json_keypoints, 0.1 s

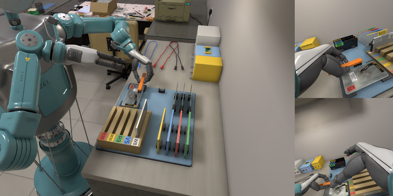R 448 -19 256, 32 80 -52, 94 -33 7, 96, tips 15 -12 123, 21 106 124, 4 106 125. L 501 148 65, 13 -49 -86, -99 -13 -7, 10, tips 17 -36 122, 23 -62 124, 5 -61 123. Base. Camera 751 -537 586, -24 72 -65, 95 31 0
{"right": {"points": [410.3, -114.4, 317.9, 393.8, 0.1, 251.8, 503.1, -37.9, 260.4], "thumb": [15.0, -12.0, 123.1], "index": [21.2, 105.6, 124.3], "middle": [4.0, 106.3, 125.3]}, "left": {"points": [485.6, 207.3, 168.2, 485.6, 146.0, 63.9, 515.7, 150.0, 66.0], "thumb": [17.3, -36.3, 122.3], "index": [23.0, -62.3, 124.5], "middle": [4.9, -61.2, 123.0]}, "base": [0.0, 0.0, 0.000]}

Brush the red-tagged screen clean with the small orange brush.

{"right": {"points": [410.2, -114.3, 318.0, 393.7, 0.2, 251.7, 503.0, -37.9, 260.3]}, "left": {"points": [453.1, 217.9, 164.5, 457.6, 157.2, 60.6, 477.4, 159.8, 61.9], "thumb": [18.1, -53.9, 114.8], "index": [22.0, -53.1, 121.5], "middle": [5.2, -52.6, 119.4]}, "base": [0.0, -0.1, 0.000]}
